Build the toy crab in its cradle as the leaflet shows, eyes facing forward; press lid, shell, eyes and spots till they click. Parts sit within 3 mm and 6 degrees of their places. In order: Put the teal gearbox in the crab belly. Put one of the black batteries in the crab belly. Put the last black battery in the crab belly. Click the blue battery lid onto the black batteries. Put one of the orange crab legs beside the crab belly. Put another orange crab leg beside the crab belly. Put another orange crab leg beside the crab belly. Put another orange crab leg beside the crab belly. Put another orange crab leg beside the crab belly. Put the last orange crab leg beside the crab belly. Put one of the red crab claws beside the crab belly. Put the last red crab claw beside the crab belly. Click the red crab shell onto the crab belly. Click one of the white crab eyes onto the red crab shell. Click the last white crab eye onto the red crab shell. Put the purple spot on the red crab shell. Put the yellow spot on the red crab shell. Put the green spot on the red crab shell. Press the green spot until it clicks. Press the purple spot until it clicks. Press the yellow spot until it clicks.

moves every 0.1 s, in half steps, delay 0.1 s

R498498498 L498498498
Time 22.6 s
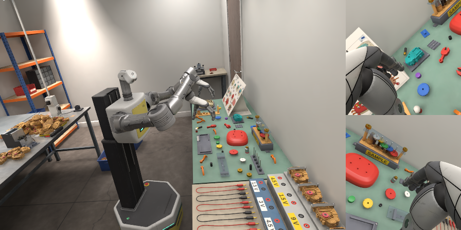C523 R528640563500600500596500472104t509490633i525612635m507613635r489613631e473600489 L548649686500600500404500528104t509510633i525388635m507387635r489387631e476651746

R498496498 L498494498
R498486498e502490502 L498486498e502488500
R496474499e502476500 L496472499e502476500
R496460499e502464500 L496460499e500462500
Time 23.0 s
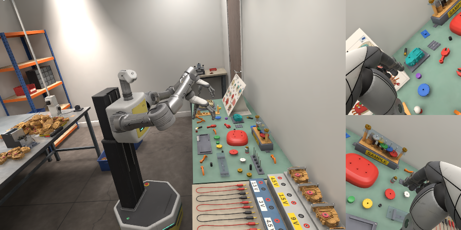C523 R529638563500600500596500472104t509490633i525612635m507613635r489613631e473599489 L548648686500600500404500528104t509510633i525388635m507387635r489387631e477650746

R496452499e502456502 L496450499e502454500
R498442498e500450502 L498442498e506446499
R498446498e500454502 L498446500e506450499
R498452498e502460502 L498452500e504456499
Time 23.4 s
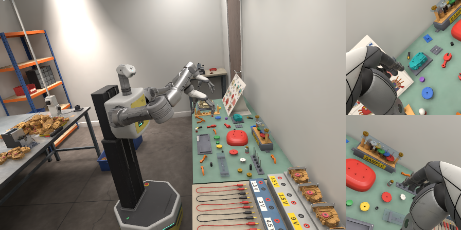C523 R528627563500600500596500472104t509490633i525612635m507613635r489613631e472587490 L548636686500600500404500528104t509510633i525388635m507387635r489387631e477639746

R498456500e502460502 L498454498e502458500
R498458500e502460502 L498456498e502458498
R496458499e502460500 L496456499e502458500
R496456499e502460500 L496454499e502458500
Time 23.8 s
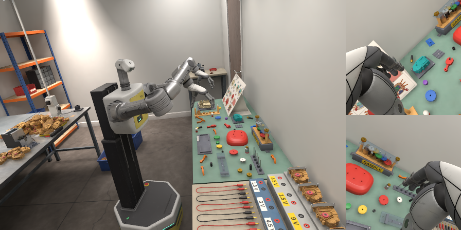C523 R528619564500600500596500472104t509490633i525612635m507613635r489613631e472581490 L548629686500600500404500528104t509510633i525388635m507387635r489387631e477632746

R498454498e502458500 L496454499e502456500
R498454498e502458502 L498454498e502456498
R498454498e502458500 L498454498e502456498
R496452499e502456500 L498452498e502454500
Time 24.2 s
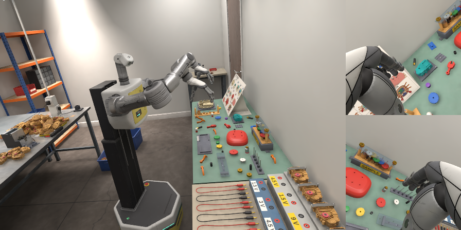C523 R528609563500600500596500472104t509490633i525612635m507613635r489613631e472569490 L548618686500600500404500528104t509510633i525388635m507387635r489387631e477621746

R496452499e500456500 L496452499e502454500
R496456499e500460500 L496456499e502458500
R498462498e502464502 L496460499e502462498
R498468498e504466499 L498466498e500466498
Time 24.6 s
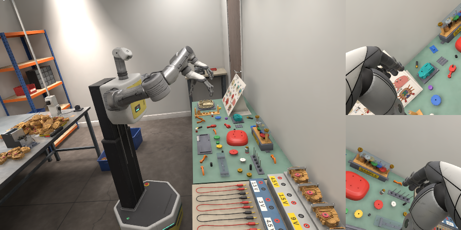C523 R528601563500600500596500472104t509490633i525612635m507613635r489613631e472562490 L548611686500600500404500528104t509510633i525388635m507387635r489387631e477614746

R498478498e504476499 L498476498e500476498
hold
hold
hold
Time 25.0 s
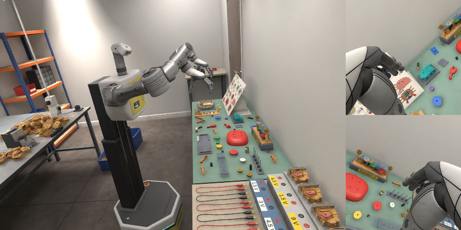C523 R528598563500600500596500472104t509490633i525612635m507613635r489613631e473557489 L548607686500600500404500528104t509510633i525388635m507387635r489387631e476609746

hold
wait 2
Ri498500500m499490500r500496501
Ri495500500m498463491r499475498
Ri493500500m499442467r499439478
